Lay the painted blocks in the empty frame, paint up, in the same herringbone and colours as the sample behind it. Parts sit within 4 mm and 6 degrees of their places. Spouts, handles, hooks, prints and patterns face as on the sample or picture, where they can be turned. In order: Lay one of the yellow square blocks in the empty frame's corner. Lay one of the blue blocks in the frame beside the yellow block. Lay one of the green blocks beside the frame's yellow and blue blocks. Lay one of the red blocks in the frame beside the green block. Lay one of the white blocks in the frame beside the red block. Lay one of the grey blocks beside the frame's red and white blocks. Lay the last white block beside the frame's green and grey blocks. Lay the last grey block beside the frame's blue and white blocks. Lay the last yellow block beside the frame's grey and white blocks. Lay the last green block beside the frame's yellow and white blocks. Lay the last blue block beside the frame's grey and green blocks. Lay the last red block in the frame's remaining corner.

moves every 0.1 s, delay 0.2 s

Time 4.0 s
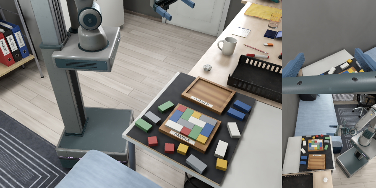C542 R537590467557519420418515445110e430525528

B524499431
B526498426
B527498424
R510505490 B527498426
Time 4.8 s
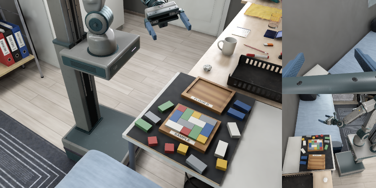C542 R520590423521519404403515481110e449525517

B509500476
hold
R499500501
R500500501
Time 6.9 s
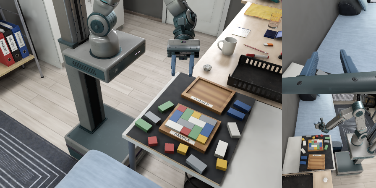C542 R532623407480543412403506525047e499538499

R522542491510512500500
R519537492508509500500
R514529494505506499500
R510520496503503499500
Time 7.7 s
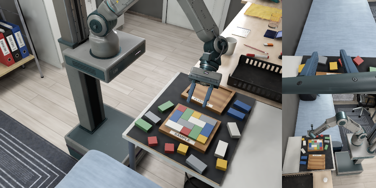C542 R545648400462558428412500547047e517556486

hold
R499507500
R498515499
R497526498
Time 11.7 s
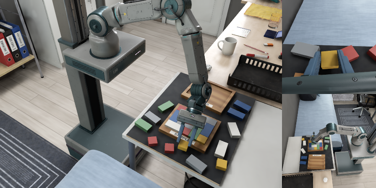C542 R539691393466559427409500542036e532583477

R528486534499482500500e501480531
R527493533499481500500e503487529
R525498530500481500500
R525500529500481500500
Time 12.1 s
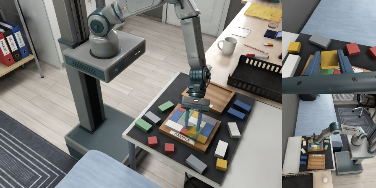C542 R549684405485559421402500519036e532574489

R524501529500481500500
R523501528500481500500
R522500528500482500500
R522500528500482500500
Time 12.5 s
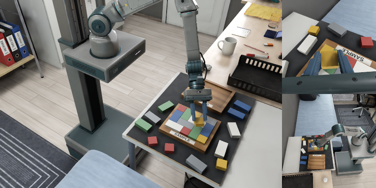C542 R560684416507559420400500492036e534571498

R523500528500481500500
R523500527500481500500
R523500527500481500500
R523500528500481500500
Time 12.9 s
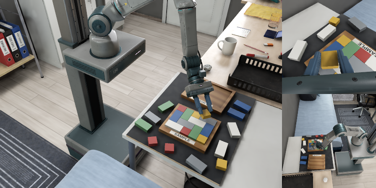C542 R569684427527559424406500466036e532568500

R524500530500481500500
R526501532500481500500
R527501534500481500500
R528502535500482499500
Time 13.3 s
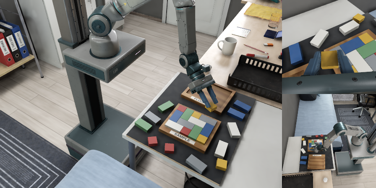C542 R580684439546559434418500443036e531567500

R527503533500484499500
R523506528500487500500
R515510519500491500500
R507512510500495500500
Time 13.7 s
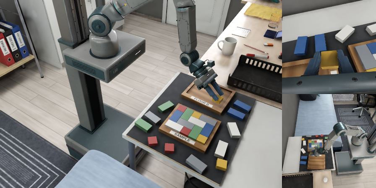C542 R591686452560559446433500426036e532568500

R502508503500497500500
hold
hold
hold
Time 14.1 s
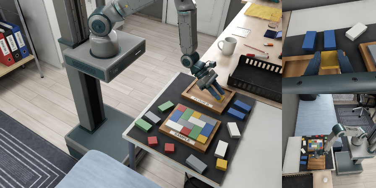C542 R593689455563559449437500422036e533570499

R500501500
R500502500
R501504500
R501506500
R501506501
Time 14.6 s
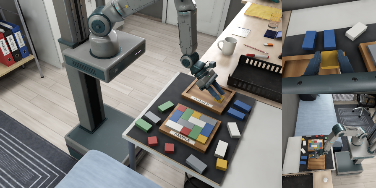C542 R593690455563559449437500422036e534571499

R501506501
R501506501
R501506500
R501505500
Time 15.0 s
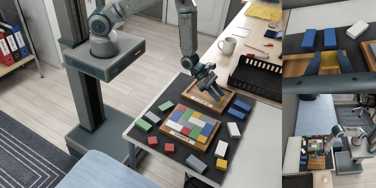C542 R593692455563559449437500422036e535573499

R500505500
R500505498
R500505497
R500505498
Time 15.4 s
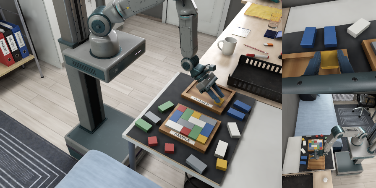C542 R594694455563559449437500422036e536575498

R500506499
R500506500
R500505500e503505502
R500504500e502504503
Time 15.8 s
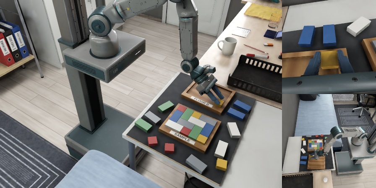C542 R594697454563559449437500422036e537578497

R500503500e502504502
hold
hold
hold
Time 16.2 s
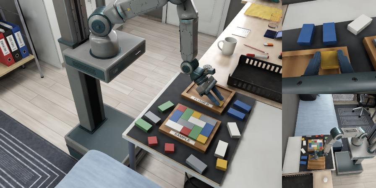C542 R594698454563559449437500422036e538579498

R500500500501500500510
R500500500501500500508
R500500500500500500500
hold
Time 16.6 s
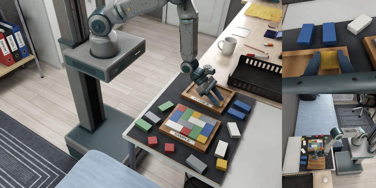C542 R594698454563559450437500422045e537579497

hold
hold
R499491500
R500481499500500500505
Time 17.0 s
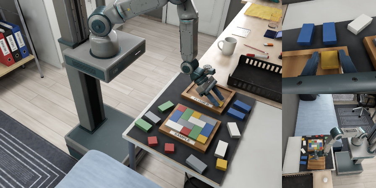C542 R594698454563559450437500422044e538579498

R506471494500500499500
R512470487499501499500
R521482479499501498500
R526498476499501498500
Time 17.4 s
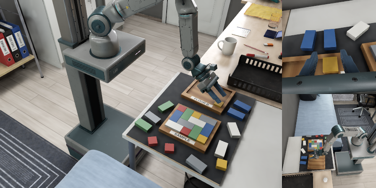C542 R596689452563559449437500422049e534572498

R522512479
R515515487499500499500
R506511495
hold
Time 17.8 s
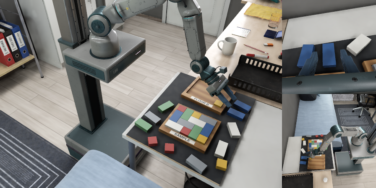C542 R604691443563557448436500423049e536577494

hold
hold
hold
R507505496
R514510492
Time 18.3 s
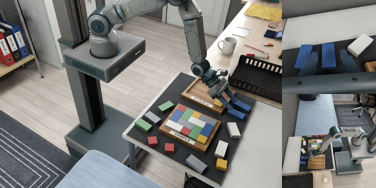C542 R605692443564556448436500423049e537579494

R516516491
R512517493
R507515496e507517500
R503512498
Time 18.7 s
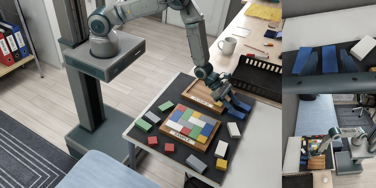C542 R610697440564556448436500423049e539586492

R501508499
hold
hold
R499499501500500500485
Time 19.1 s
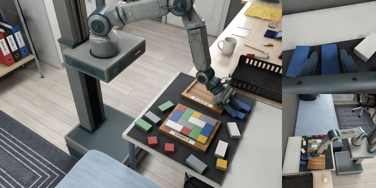C542 R611701439564556447436500423049e541589492

hold
R500500500
hold
R500500500500500500497
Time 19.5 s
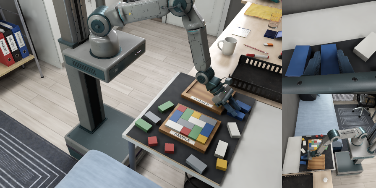C542 R611701439564556448436500423036e541589492

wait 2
R500491500
R500483500500499500500
R500478500500495500500
R498485501500492501500e483483470
R498487501500490501500e470486438
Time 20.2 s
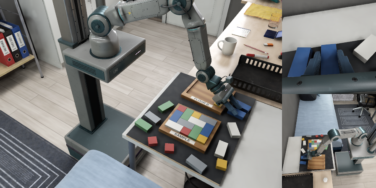C542 R611697439564556448437500422036e538584491

R497490503501489501500e457497414
R499487503500488500500e448509408
R499489504500488500500e445524414
R499488506500487499500e441537420
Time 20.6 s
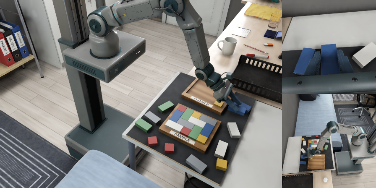C542 R610692441570558458449500414036e523583463

R498488508501484499500e440546430
R497488509501481499500e445543446
R497490511500479499500e456533464
R497494514500479499500e469523478
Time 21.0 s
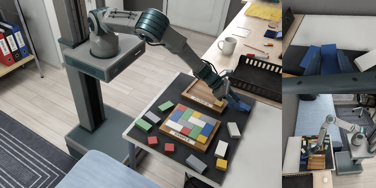C542 R610687444577557472466500406036e500598437

R496497515501480499500e478515486
R496497514501480499500e482508490
R495499514500480499500e489505494
R496500513500481499500e492503496
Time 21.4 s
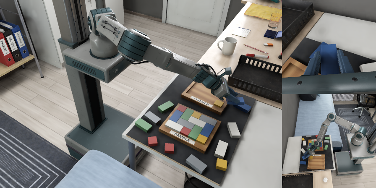C542 R608685449582557495494500400036e489604430

R496500513500481500500e495500498
R496500513500481500500
R496500514500480500500
R495501515500480500500
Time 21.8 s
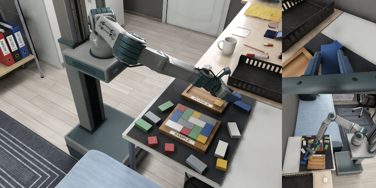C542 R607685455581556518522500402036e488604429

R495501514500481500500e512491507
R495502514500481500500e516489510
R496501515500481500500e519489512
R495504516500480500500e520495512
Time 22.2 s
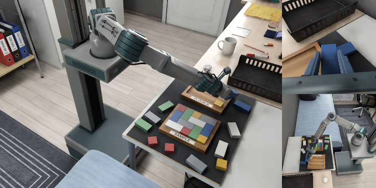C542 R605685460573557539547500412036e492601432

R494506517500480500500e522498513
R495510514500482500500e524501514
R497513508500485500500e522505513
R498512503500490500500e518507510
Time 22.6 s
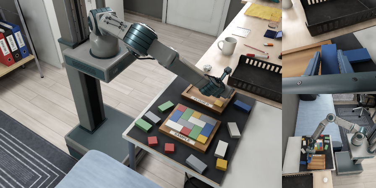C542 R603687467559557557570500428036e501599437

R499507500500495500500
hold
hold
hold
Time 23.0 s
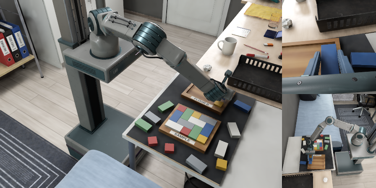C542 R602691468552557564578500438036e506601439

R500501501
R500503501
R500505501501501500500e502502501
R500506501e504502502
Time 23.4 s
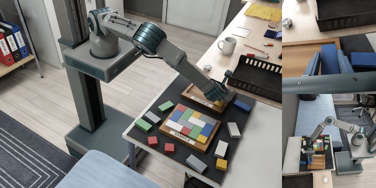C542 R602692468552557564578500438036e506602439

R500506501e505501503
R500506500
R500506499
R501505499e504502503
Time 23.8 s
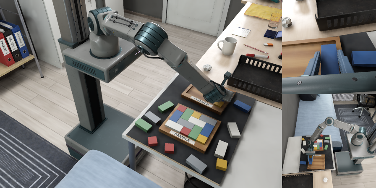C542 R602694469552556564578500437036e507602440

R501504499e507500505
R501504499
R500506499
R499506499
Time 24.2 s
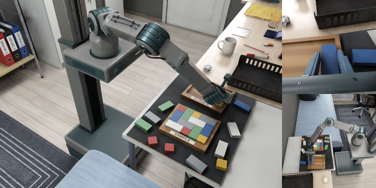C542 R602696468552556564578500437036e509603441

R499505499e503500503
R499504498
hold
hold
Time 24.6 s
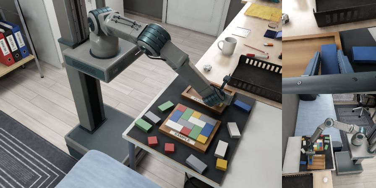C542 R602699468552556564578500437036e510604442

hold
R500500500500500500507
hold
hold
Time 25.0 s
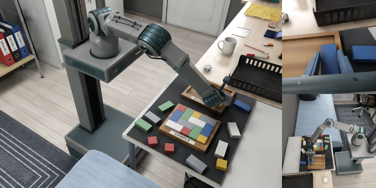C542 R602699468552556564578500437043e510604442

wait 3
R499491500
R498482499500500500506
R490474497499501500500
R479474495499502501500
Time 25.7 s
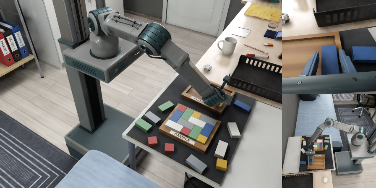C542 R601694467552556564577500437049e510601442

R465479491500504501500
R454488488500505501500
R448495486499505501500
R448498486499505501500
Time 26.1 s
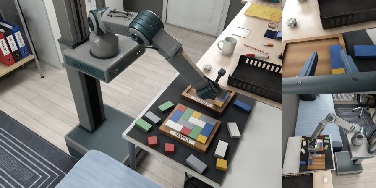C542 R589687465555557561574501433049e498589439

R448500487499505501500
R448502487499505501500
R447502486499506501500
R448501486499506501500e452492490
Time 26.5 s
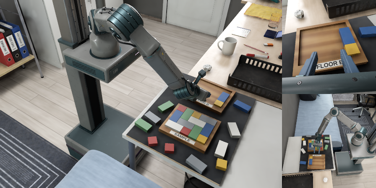C542 R567687460559559556569500427049e480582434

R448501487499506501500e452492493
R448501487499505501500
R447502487499505501500
R448502487500505501500
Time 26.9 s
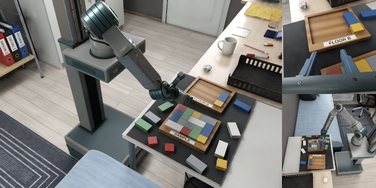C542 R546687455563560549562500422049e461579431

R452504488500504501500
R460507491500503501500
R475512496499502501500
R489514500
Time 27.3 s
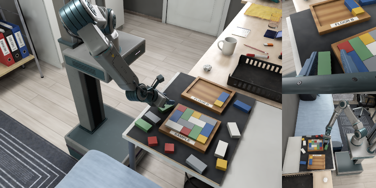C542 R526689452565561545557500418049e446576433

R498511501
hold
hold
hold
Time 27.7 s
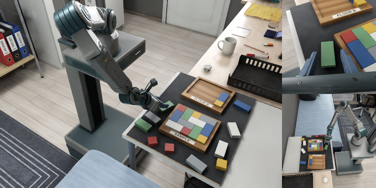C542 R523693452565562544557500418049e444580431

R506504507
R511509513
R513514514
R510515510
R506514507
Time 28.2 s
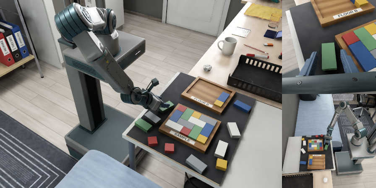C542 R526695455565562544557500418049e445584429

R503511504
R501506501
hold
hold
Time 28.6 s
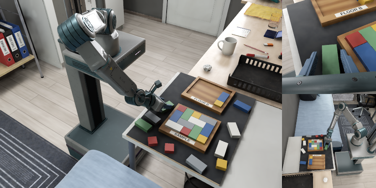C542 R529700457565562544557500418049e445589427

R500500500500500500485
hold
R500500500
R500500500500500500497
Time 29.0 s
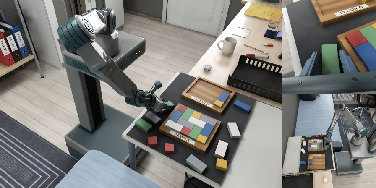C542 R529700457565562544557500418036e445589427

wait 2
R500492500
R501482500
R505472501500499500500
R511469502500498500500
R525472506500496500500
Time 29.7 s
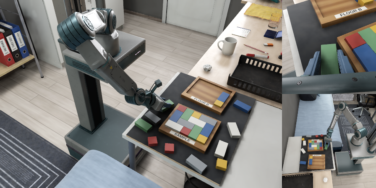C542 R529696457565562544557500418036e446583429

R539479509500495500500
R549487511501494500500
R551494511501493500500
R550498511500492499500
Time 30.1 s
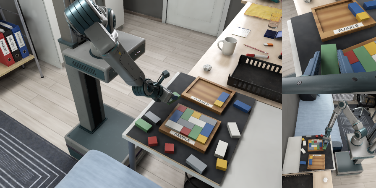C542 R541686459562562548561500421036e460575433

R550500511500492499500
R550501511500493500500
R551502511500493500500e545512510
R550502511500493500500e542514511
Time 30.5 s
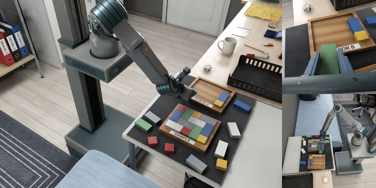C542 R561685463557561555570500428036e480578436

R548503510500494499500e540516512
R542505509500495499500e536516512
R534508507500497500500e529516510
R520511504499498500500
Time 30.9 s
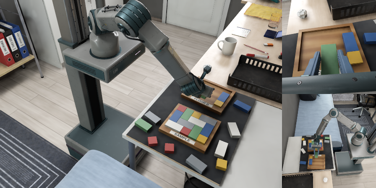C542 R582686466551561560576500435036e497585440

R508513502
R501509500
hold
hold
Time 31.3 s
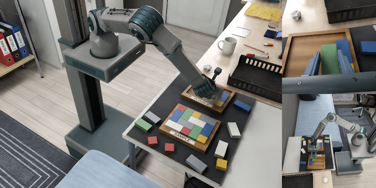C542 R589691468549562561578500438036e503589441

R500499500
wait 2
R500501500
R499503500
R499505499
